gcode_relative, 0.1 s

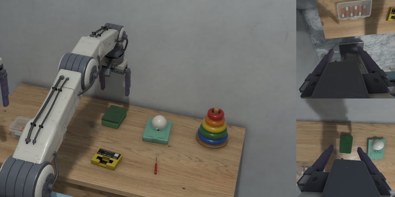R 934 -182 135, 21 2 -98, -5 -100 -4, 80. L 602 92 241, 0 0 -100, 0 -100 0, 80. Camera -452 -626 1075, 81 19 -56, 26 -96 5

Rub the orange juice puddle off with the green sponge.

M2
